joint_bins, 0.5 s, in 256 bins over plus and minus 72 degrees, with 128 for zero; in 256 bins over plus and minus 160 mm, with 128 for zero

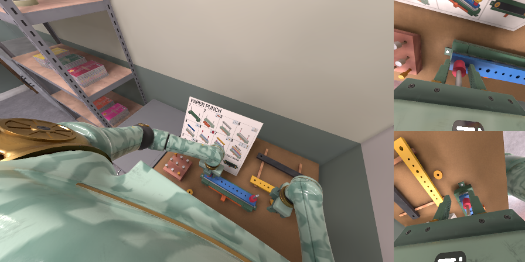R joints 4 11 -21 104 58 -129 -10, 333 -179 161, 0 0 -100, -99 17 0, 42. L joints 38 26 -82 88 69 -88 92, 331 119 98, -1 1 -100, 1 -100 -1, 43. Torso joints 620. Base. Camera 77 40 789, 53 33 -78, 53 -85 0

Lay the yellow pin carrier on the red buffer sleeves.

147 133 122 90 120 162 98 117 138 137 131 154 147 105 147 99 128 128 128 128
